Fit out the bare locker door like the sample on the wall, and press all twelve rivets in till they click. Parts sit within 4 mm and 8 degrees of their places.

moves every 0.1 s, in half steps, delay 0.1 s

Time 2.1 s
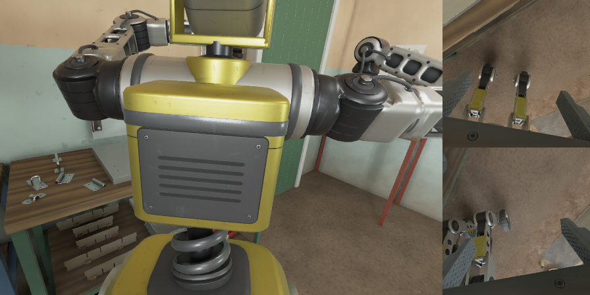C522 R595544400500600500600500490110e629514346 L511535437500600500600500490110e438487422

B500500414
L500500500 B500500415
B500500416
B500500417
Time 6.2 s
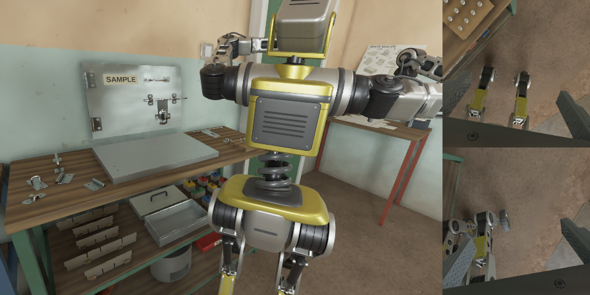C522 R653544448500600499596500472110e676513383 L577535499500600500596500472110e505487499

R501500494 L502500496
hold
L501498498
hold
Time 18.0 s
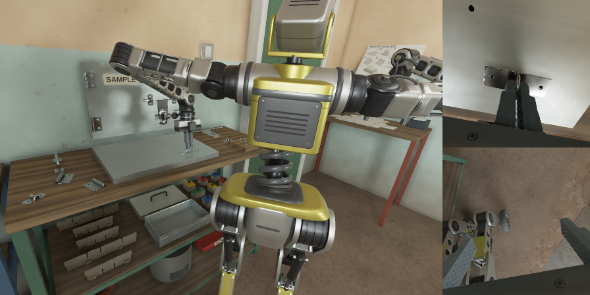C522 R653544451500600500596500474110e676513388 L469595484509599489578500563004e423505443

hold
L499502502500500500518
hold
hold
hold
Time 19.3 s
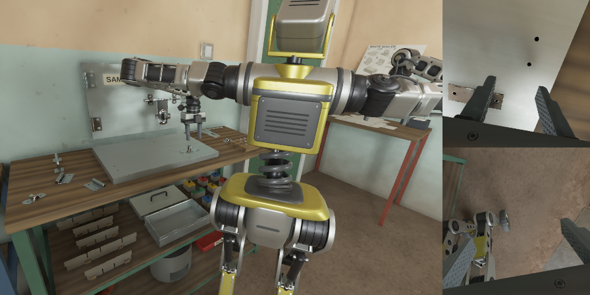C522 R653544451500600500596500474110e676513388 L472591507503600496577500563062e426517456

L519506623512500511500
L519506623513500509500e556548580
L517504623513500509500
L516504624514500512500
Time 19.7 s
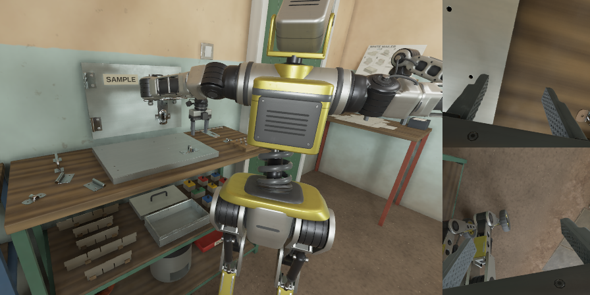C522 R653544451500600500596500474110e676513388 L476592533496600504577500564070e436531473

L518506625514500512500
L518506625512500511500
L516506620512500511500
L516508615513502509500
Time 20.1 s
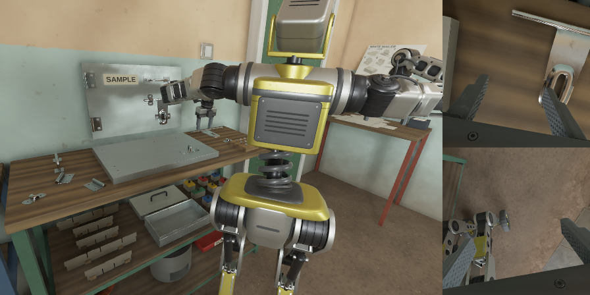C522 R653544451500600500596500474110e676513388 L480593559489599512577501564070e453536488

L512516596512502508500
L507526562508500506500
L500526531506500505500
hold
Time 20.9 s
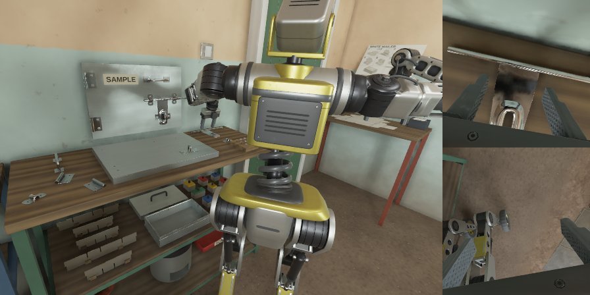C522 R653544451500600500596500474110e676513388 L483598580483596520577500564070e474537499

L501534503
L501530503
L499516502
L500506500
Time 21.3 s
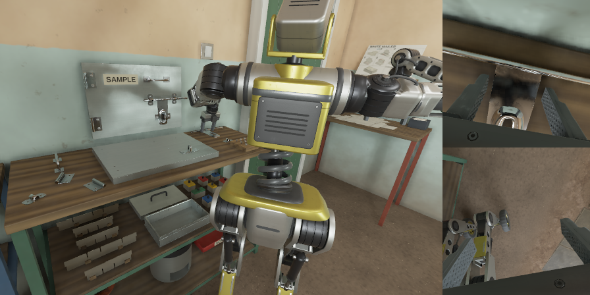C522 R653544451500600500596500474110e676513388 L483604580483596520577500564070e476539500

L500502500500500500460
L500500500500500500460
L500500500500500500460
L500500500500500500490
L499496497500500500490
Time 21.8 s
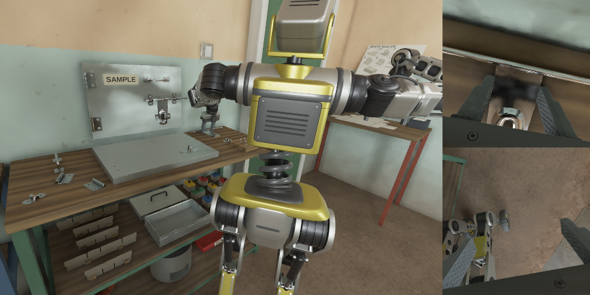C522 R653544451500600500596500474110e676513388 L483604580483596520577500564056e477539500

L497480487500500500490
L491464473e443488485
L482464446e412488467
L477470421499500497500
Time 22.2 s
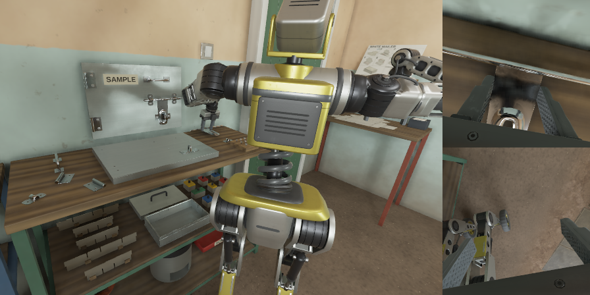C522 R653544451500600500596500474110e676513388 L482599576482596521577500564056e471538498

L471476402
L468476390
L466478380
L465478377
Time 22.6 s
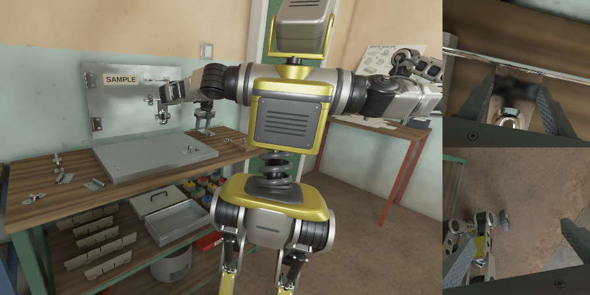C522 R653544452500600500596500474110e676514388 L476594555483596521577500564056e449536485

L464478379
L464478379496500498500
L465478377
L465478377
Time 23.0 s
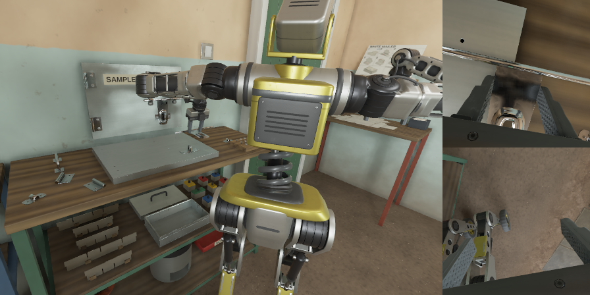C522 R653544451500600500596500474110e676514388 L468590530484597520577500563056e432527467

L466478380
L466480385498500499500
L472492401e491430419
L480506429
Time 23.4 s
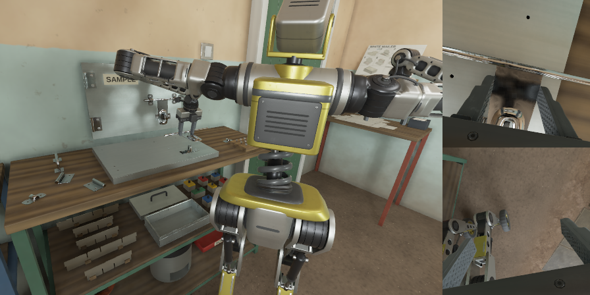C522 R653544451500600500596500474110e676514388 L461586505484597520577500563056e424509447

L488512461
L495508484
hold
hold
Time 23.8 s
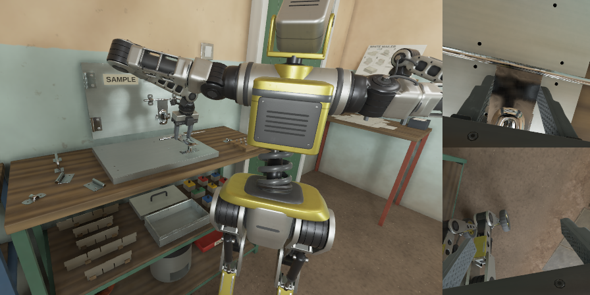C522 R653544451500600500596500474110e676514388 L459587497484597519577500563056e423502439

L500508500
L500518500
L500526500
L500530500
L500532500
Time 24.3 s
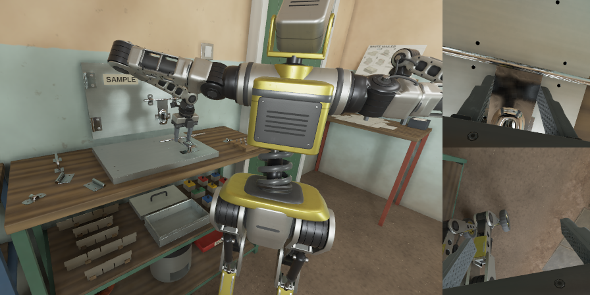C522 R653544451500600500596500474110e676514388 L459591497484597519577500563056e423504441

L498530499
L500522500
L500512500
L500504500
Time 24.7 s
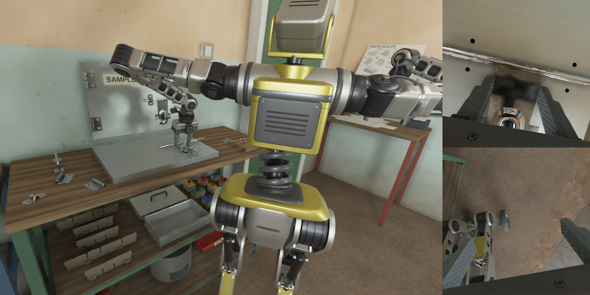C522 R653544451500600500596500474110e676514388 L459597497484597519577500563056e423506444

hold
hold
L500500500500502500514
hold
hold
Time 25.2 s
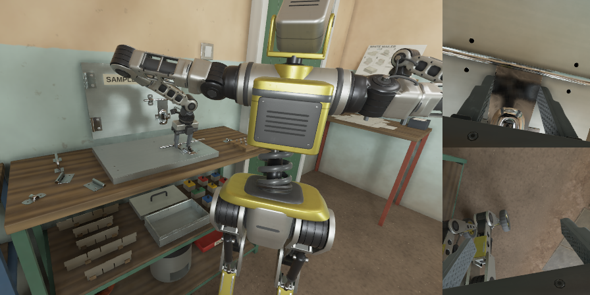C522 R653544451500600500596500474110e676514388 L459598497484597519578500563068e423506444

hold
L500490500
L500468500
L500448500496498496500
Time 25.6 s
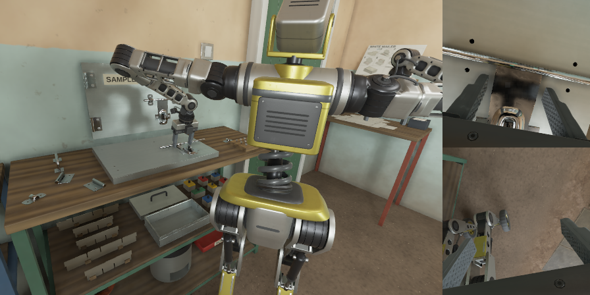C522 R653544451500600500596500474110e676514388 L459596497484597519578500563070e423506444

L502438496488498489500
L504444496480500486500
L504460496478500482500
L504476496479500483500
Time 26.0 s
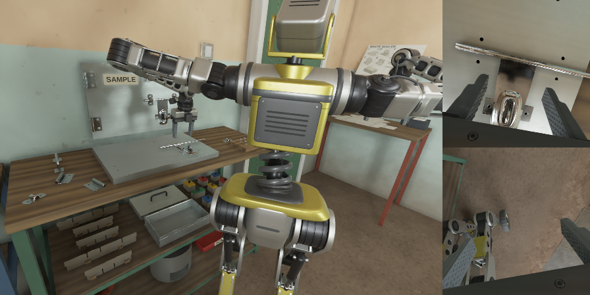C522 R653544451500600500596500474110e676514388 L459584497492599510578501563070e423502439

L504486496484500487500
L504492497491500491500
hold
hold
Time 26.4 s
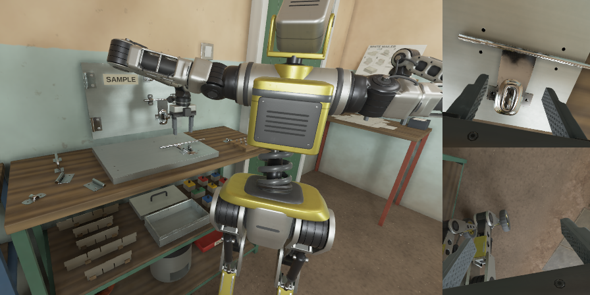C522 R653544451500600500596500474110e676514388 L460581496500600500577500563070e423502439

hold
B500500504
B500500518
B500500536
R499500502 L498500499 B500500551
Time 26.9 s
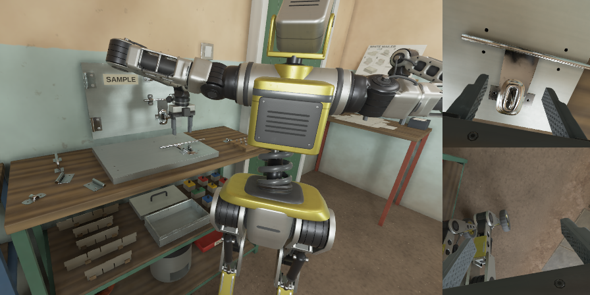C522 R652544453500600500597500475110e677514390 L458581494500600500576500565070e423502436

B500500560
R499500502 L498500499 B500500563
B500500559
B500500547
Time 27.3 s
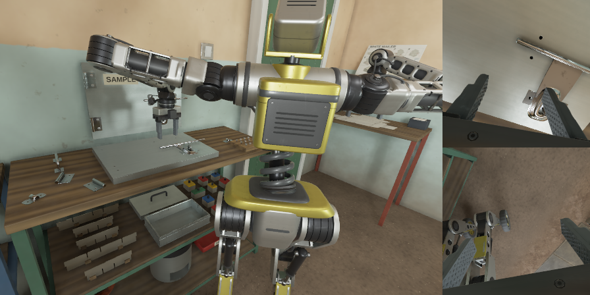C522 R643544471500600500600500492110e677513412 L444581478500600500564500577070e419502415

B500500531
R501500498 L502500501
R502500496
L502500501
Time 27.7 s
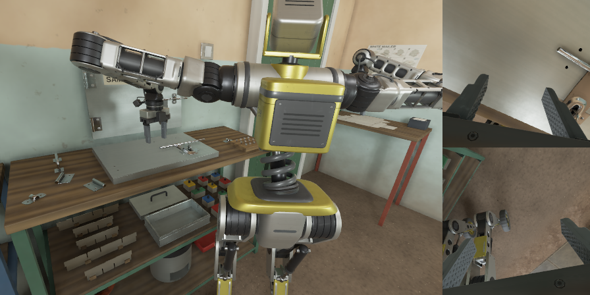C522 R635544480500600500600500502110e676513426 L437581467500600500556500583070e419502402

hold
hold
L498498499
L488484492500504500500
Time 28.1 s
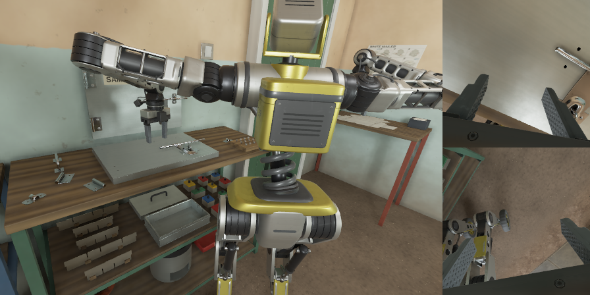C522 R636544479500600500600500502110e676514425 L438581468500600500557500582070e419502403

L471474481500508500500
L441486461500514500500
L413508441500520500460
L398520431500524500460
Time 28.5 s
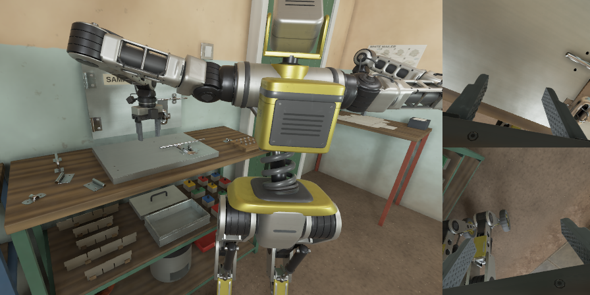C522 R636544479500600500600500502110e676514425 L429579462500600500563500578070e421497397

L395524429500528500462
L395526429500528500500e514496467
L395526429499528502500e509506473
L396526427499528502500e505512482
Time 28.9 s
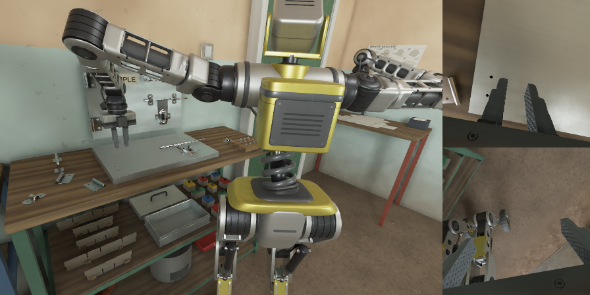C522 R636544479500600500600500502110e676514425 L406584447501600500576499565024e426493388

L397526428499528502500
L396526430500528500500
L396528430500528500500
L398530431499526502500
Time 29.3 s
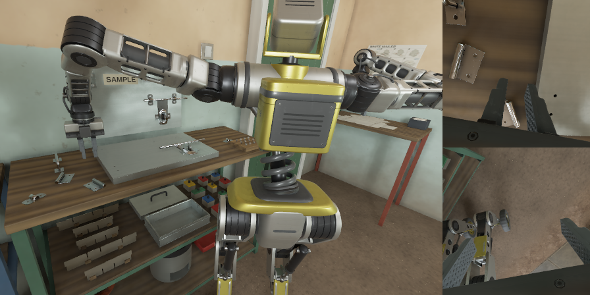C522 R636544479500600500600500502110e676514425 L384589432501600500588499548024e426497386

L406530437499524502500
L433534455499518502500
L461536476499512502500
L484524492
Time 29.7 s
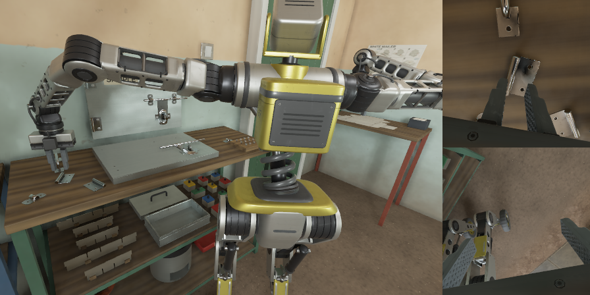C522 R636544479500600500600500502110e676514425 L367596420501600500594499535024e422505389

hold
L500500500
hold
L500502500
L502518501500502500500
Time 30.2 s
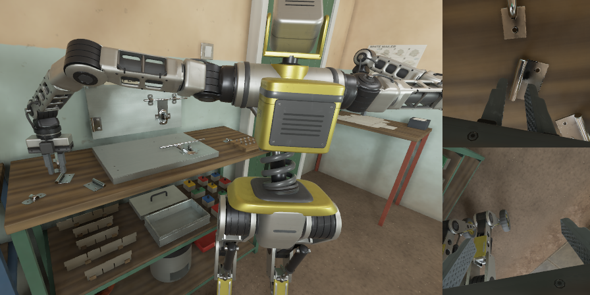C522 R636544479500600500600500502110e676514425 L366598420500600500594500533024e421507391

L501534503
L501530503502502501500
L501516503
hold
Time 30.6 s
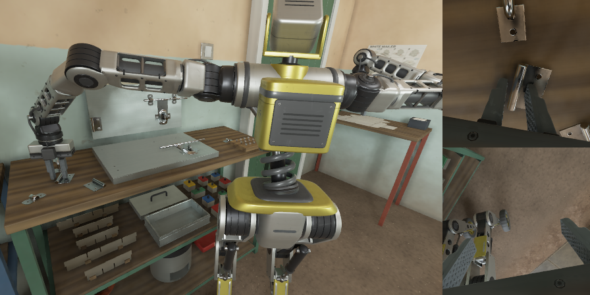C522 R636544479500600500600500502110e676514425 L366604420500600500595500532024e420509392

L500502500
L500500500500500500476
L500500500
hold
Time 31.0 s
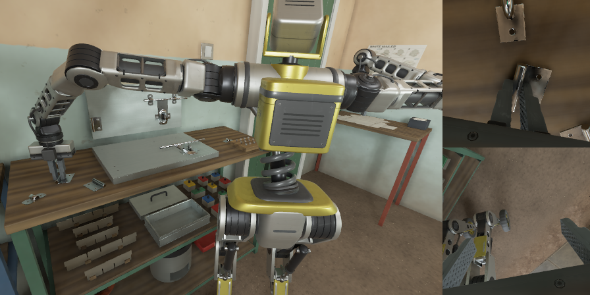C522 R636544479500600500600500502110e676514425 L366604420500600500595500532011e420510393

hold
L502496501
L508482502500498500500
L520466505500494500500
L548460515500486500500
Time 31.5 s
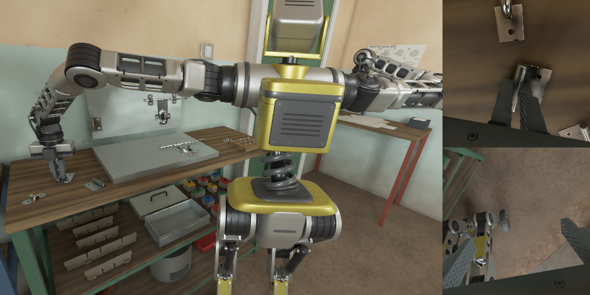C522 R636544479500600500600500502110e676514425 L367603420500600500595500532011e421509392

L576460527499478497500
L592462535499472497500
L598466536500472500500
L597472535500472500500e524458479
